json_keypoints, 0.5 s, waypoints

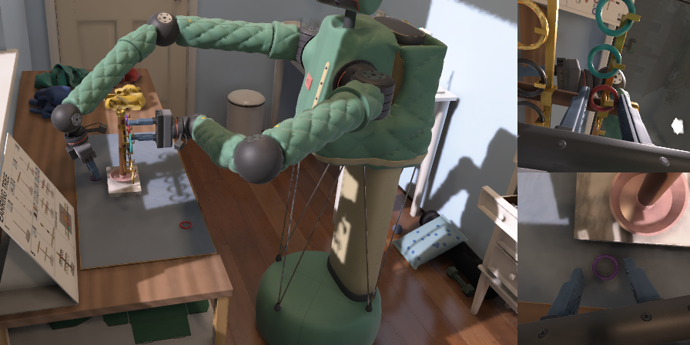R 891 -4 39, -33 -9 -94, -25 97 0, 52. L 773 65 208, 100 -3 0, 0 0 100, 37. Base. Camera 933 1677 973, -30 -82 -49, -95 30 8
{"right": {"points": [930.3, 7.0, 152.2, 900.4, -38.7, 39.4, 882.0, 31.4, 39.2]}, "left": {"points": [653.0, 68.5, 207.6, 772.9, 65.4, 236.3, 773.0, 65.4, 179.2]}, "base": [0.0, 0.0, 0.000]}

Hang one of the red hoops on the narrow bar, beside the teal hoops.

{"right": {"points": [923.5, 5.9, 136.0, 893.7, -39.7, 23.1, 875.2, 30.3, 23.0]}, "left": {"points": [654.1, 68.4, 200.3, 774.0, 65.1, 224.0, 774.1, 65.2, 176.9]}}
